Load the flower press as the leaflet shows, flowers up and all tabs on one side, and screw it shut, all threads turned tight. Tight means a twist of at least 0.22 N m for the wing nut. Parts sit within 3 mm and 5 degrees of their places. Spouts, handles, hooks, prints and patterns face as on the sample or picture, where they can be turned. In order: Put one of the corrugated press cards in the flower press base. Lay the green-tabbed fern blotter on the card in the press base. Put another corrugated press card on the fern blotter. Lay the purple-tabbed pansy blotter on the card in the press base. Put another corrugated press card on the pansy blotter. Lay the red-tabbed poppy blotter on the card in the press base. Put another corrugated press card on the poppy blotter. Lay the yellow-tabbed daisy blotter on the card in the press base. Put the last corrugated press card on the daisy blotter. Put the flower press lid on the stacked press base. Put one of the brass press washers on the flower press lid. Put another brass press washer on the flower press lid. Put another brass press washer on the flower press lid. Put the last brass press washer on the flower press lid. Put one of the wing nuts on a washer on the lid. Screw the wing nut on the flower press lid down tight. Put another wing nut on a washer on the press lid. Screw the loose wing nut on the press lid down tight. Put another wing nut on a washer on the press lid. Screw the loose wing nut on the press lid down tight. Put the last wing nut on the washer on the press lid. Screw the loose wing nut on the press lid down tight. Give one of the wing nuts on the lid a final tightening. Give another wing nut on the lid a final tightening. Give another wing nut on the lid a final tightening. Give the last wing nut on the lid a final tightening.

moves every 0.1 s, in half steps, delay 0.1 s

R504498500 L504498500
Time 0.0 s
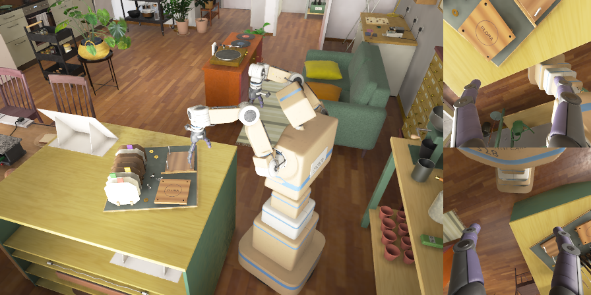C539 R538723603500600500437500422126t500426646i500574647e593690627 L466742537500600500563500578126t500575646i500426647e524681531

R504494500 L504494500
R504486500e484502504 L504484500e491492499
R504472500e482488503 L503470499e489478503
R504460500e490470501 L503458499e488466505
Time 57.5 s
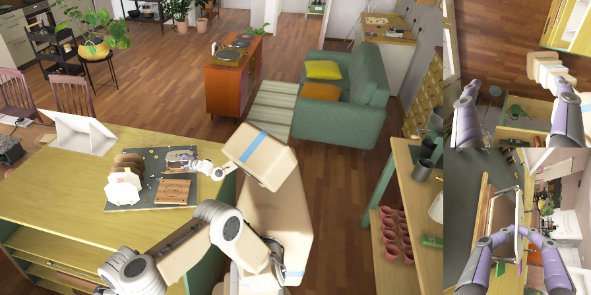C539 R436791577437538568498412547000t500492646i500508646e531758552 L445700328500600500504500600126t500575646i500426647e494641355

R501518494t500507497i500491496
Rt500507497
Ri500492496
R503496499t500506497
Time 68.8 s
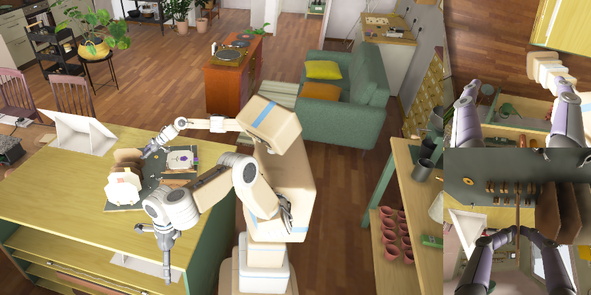C539 R382771571424564495506500400000t500495645i500508646e490732584 L458700370500600500504500600126t500575646i500426647e507641398

R583426516482504494500e539478553
R594456530465510489500e548484556
R593482538447514483500
R589500543439514481500
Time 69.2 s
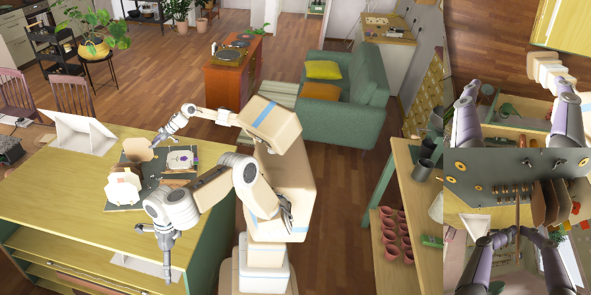C539 R398759575426566488500483401000t500495645i500508646e498728595 L458700370500600500504500600126t500575646i500426647e507641398

R582508541438514480500
R580512542438514480500
R578514541439514481500
R578514541439516481500
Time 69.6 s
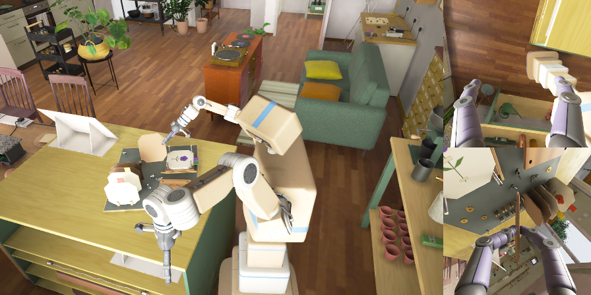C539 R414761583433566467486445418000t500495645i500508646e511728604 L458700371500600500504500600126t500575646i500426647e507641397

R580512542438516482500e564494528
R576512540438514482500e560492521
R578512541441514482500
R577514538441516482500
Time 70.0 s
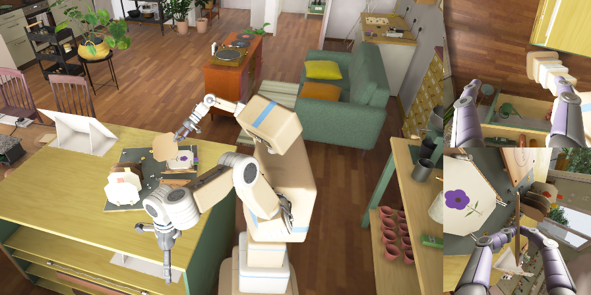C539 R430764592436556447469419451000t500495645i500508646e525728610 L458700371500600500504500600126t500575646i500426647e507641397

R577518536441516482500
R570536532445514484500e521506503
R558552527453510486500
R535556516473506491500
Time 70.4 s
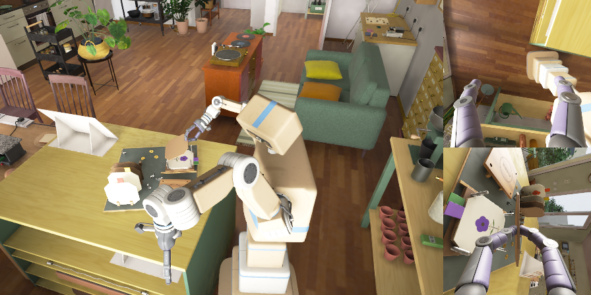C539 R444770599436540435455411490000t500495645i500508646e533729612 L458700371500600500504500600126t500575646i500426647e507641397

R511548504
R502530497500500500500
hold
hold
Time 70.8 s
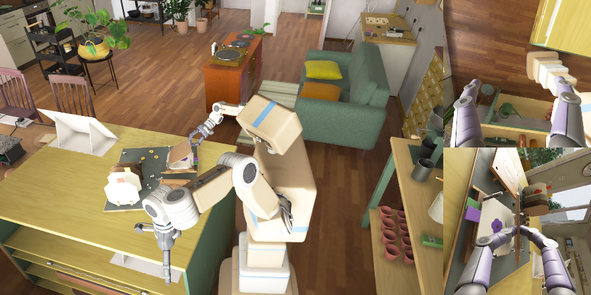C539 R447779601435536433453412498000t500495645i500508646e529730611 L458700371500600500504500600126t500575646i500426647e507641397

hold
hold
hold
R501496494
hold
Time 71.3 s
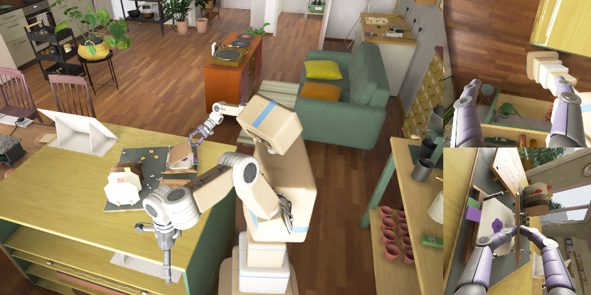C539 R447779601435536433453412498000t500495645i500508646e529730611 L458700371500600500504500600126t500575646i500426647e507641397

R504496493
hold
hold
hold
